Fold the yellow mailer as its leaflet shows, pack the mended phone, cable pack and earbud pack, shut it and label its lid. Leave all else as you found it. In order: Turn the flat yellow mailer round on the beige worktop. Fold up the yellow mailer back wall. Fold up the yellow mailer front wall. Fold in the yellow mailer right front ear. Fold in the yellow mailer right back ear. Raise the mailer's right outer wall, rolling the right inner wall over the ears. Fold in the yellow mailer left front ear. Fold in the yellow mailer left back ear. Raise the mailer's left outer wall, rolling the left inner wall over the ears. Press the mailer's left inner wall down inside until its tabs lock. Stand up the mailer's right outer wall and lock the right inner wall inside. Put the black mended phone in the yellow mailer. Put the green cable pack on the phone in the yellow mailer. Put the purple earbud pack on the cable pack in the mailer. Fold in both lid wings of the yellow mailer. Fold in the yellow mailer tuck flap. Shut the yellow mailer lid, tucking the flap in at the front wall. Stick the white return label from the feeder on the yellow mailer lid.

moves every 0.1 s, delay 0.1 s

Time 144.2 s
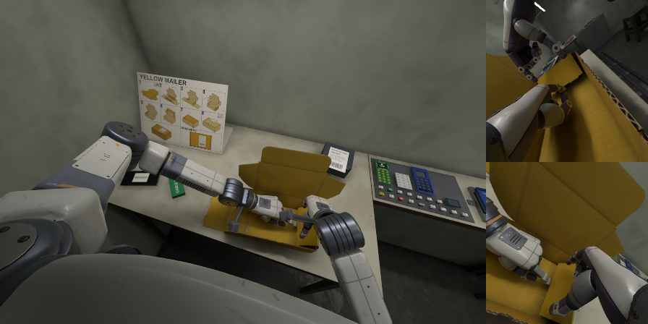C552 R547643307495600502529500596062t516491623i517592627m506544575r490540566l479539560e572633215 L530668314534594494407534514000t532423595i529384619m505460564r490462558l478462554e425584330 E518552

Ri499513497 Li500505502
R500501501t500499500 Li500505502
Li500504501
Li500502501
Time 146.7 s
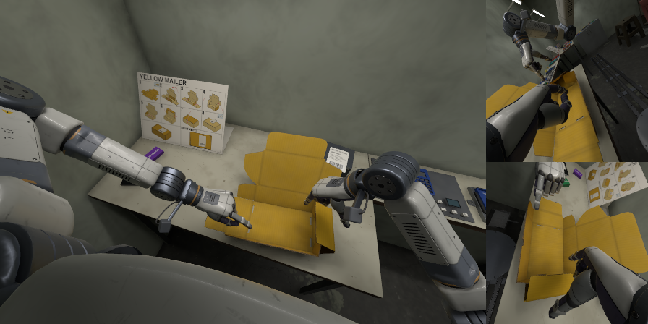C552 R556626306522595480430530565072t515488623i516606624m506544575r490540566l479539560e608609246 L488643305531595495406532516000t532423595i529390622m505460564r490462558l478462554e389551318 E518552

R484503511497484496500e497488529 L472510482e471511469
R479504515496479494500e493484538 L468517476e472514466
R478505515496480494500e492483537 L471525477500502500500e479517471
R483504512497485496500 L478529484500504499500e488520481
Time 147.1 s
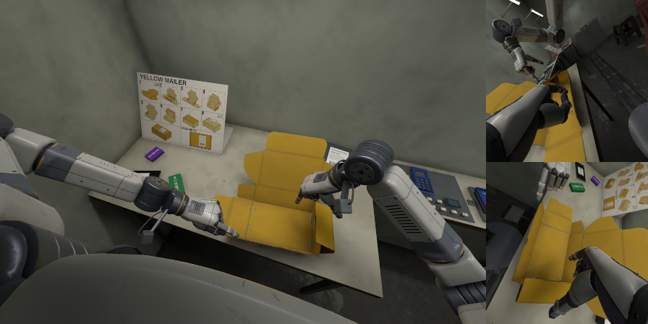C552 R551627310531593481421536549072t515488623i516606624m506544575r490540566l479539560e608605255 L478646299531595495406531515000t532423595i529390622m505460564r490462558l478462554e380554308 E518552

R491502507499492498500 L488533495499507498500e500525495
R498501502500497500500 L496531503499508497500e509523507
L501520504500506498500e509516508
Le504505504
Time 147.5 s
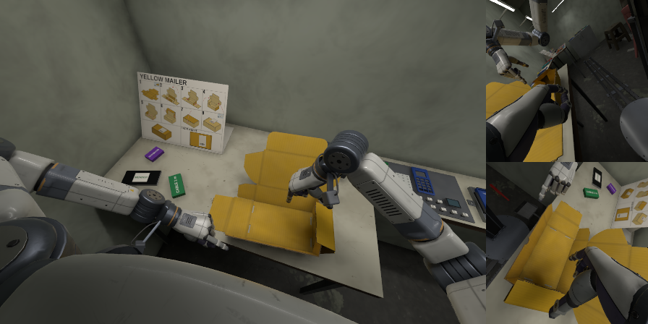C552 R547628313537591484416541536072t515488623i516606624m506544575r490540566l479539560e605602262 L472660295533594491409534524000t532423595i529390622m505460564r490462558l478462554e379565305 E518552

hold
hold
hold
Rt507504501i500503499m500500501 L500500501
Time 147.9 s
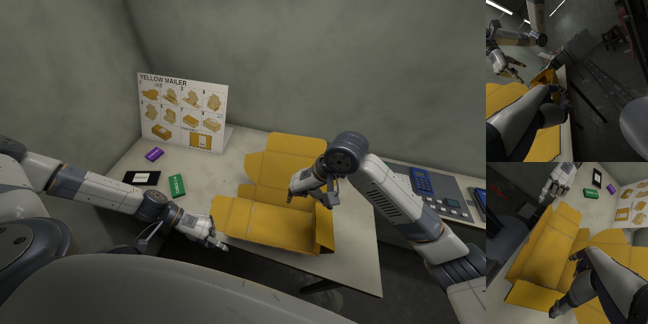C552 R547628313537591484416540536072t515488623i516606624m506544575r490540566l479539560e605602262 L472661296533594491409534525000t532423595i529390622m505460564r490462558l478462554e380565306 E518552

Rt536526501i502509496m499501517r500499508l500500501
Rt558557487i506525486m498534547r498512538l499501519
Rt551582467i509531479m498587541r493557553l492525542
Rt513589453i509529477m499605509r493599526l481568534
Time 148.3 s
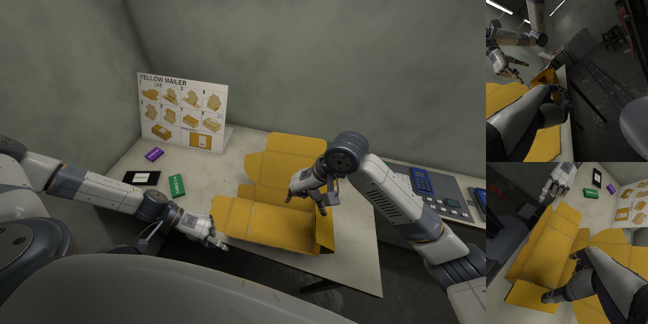C552 R547628313537591484416540536050t563523620i519620617m505556610r489542590l478538570e605602262 L472661296533594491409534525000t532423595i529390622m505460564r490462558l478462554e379565306 E518552

Rt484566461m500578481r495589498l482581506
Rt481533480i503506494m501524487l488551491 L500500500
Rt488510496i501502497m500502498r500515489l498516491
Rt496496507i502494506m500468518r500494504l500501500
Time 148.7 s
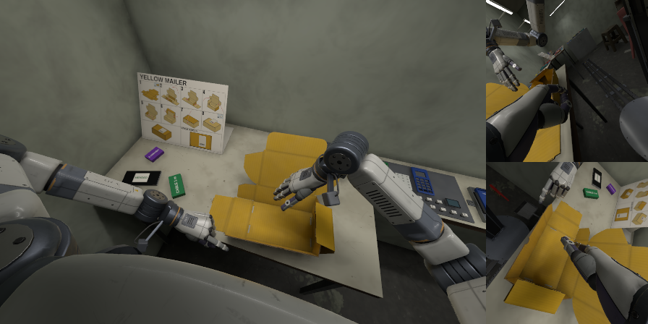C552 R547628313537591484416540536028t561601576i526639602m504647608r483639603l461615592e605602262 L472661296533594491409534525000t532423595i529390622m505460564r490462558l478462554e379565306 E518552

Rt491489514i502484512m500417508r503444518l503475512
Rt482483516i503480514m501398468r506403492l512434501
Rt474483512i501479512m501427441r507411452l517425470
Rt478490506m501474448r503453440l512450451
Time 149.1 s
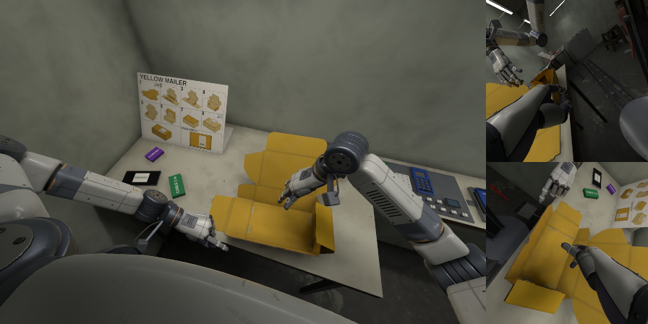C552 R547628313537591484416540536000t555589589i528624614m505566617r487585620l466587604e605602262 L472661296533594491409534525000t532423595i529390622m505460564r490462558l478462554e379565306 E518552

Ri500492503m500498477l506485462
Rt492493497i500496502m500500493l503500487
Ri500498501r500500496l501501495
R499511501t500497499m500500499l501500498
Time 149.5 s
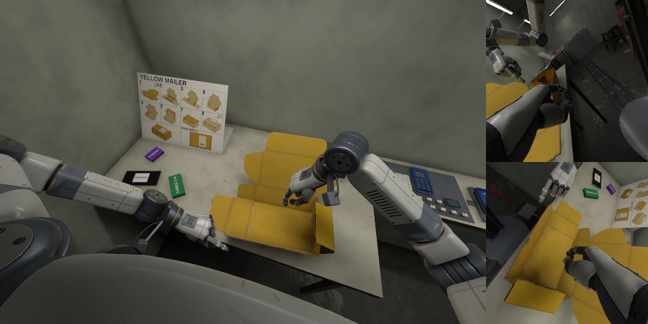C552 R547628313537591484416540536000t533581595i529610621m505540565r490538560l478537558e605602262 L472661296533594491409534525000t532423595i529390622m505460564r490462558l478462554e379565306 E518552

R498528501499499499500t500498500l500500498
R497541501499498499500l500500499
R496544502500498499500
R496541501500498500500
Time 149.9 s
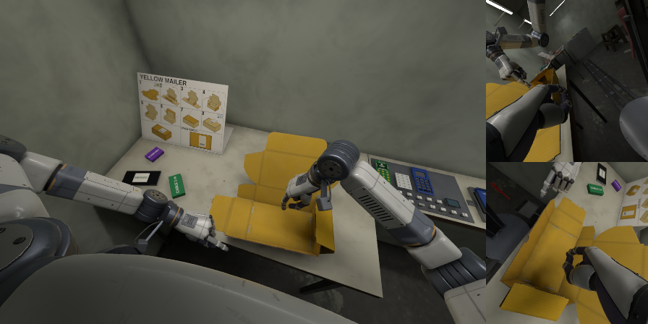C552 R546640313538591483416542535000t533579595i529610621m505540564r490537558l478537555e603607259 L472661296533594491409534525000t532423595i529390622m505460564r490462558l478462554e379565306 E518552

R497535501500498500500
R499529501
R499524500
R500519500
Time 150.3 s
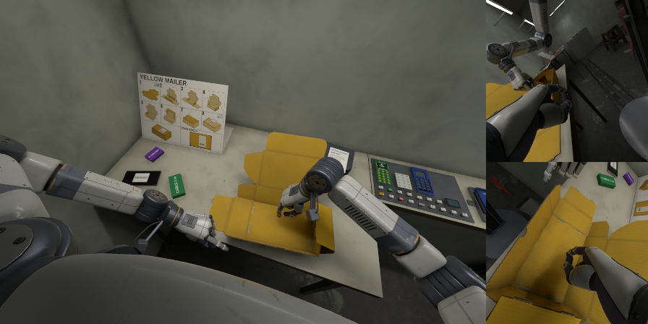C552 R545654314539591484416542533000t533578595i529610621m505540564r490537558l478537555e601610256 L472661296533594491409534525000t532423595i529390622m505460564r490462558l478462554e379565306 E518552

R500515500
R500511500
R500507499500500499500
Ri500503499
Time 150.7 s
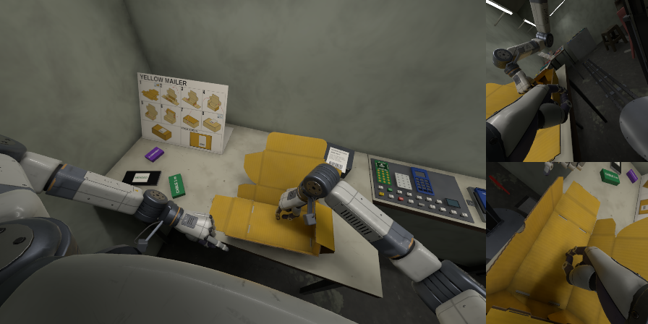C552 R545658315538591485415540533000t533578595i529607622m505540564r490537558l478537555e601611256 L472661296533594491409534525000t532423595i529390622m505460564r490462558l478462554e380565306 E518552

hold
Ri501505499
Ri500505498 L501503504
R502506499i500506498 L506513515499502500500
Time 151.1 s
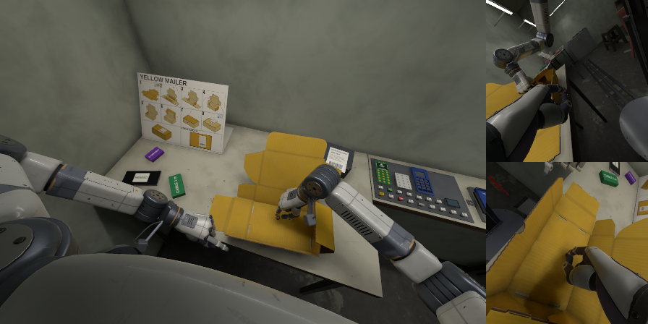C552 R545658315537592485414540533000t533578595i529607623m505540564r490537558l478537555e601611255 L472661296533594491409534525000t532423595i529390622m505460564r490462558l478462554e380565306 E518552

L510520526499505500500
Ri501506498 L511514532500506500500
Ri501507497 L511502532500505500500
L512494529500505500500
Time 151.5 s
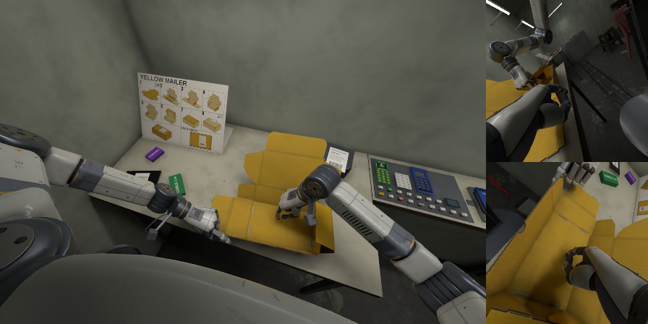C552 R545658314537592485414540533000t533578595i529607622m505540564r490537558l478537555e601611255 L476666306532594489411534531000t532423595i529390622m505460564r490462558l478462554e388568315 E518552

Ri501508497 L514491526500504500500
L518491522500503500500
L523492518500503501500i499499499
Ri501508497 L526494512
